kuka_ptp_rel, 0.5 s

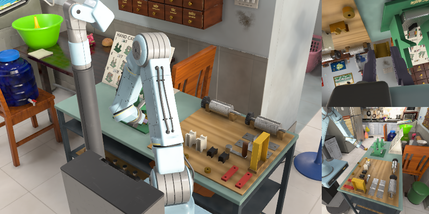R joints -50 27 22 132 -115 55 -43, 338 371 129, 71 14 -69, -12 99 8, 25. Torso joints 543. Base. Camera -563 -518 955, 64 57 -52, 65 -76 -3

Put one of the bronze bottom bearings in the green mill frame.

PTP_REL {A1 5.01, A2 -4.61, A3 -0.36, A4 -16.42, A5 18.86, A6 -4.46, A7 -21.25}
GRIP(0.0)
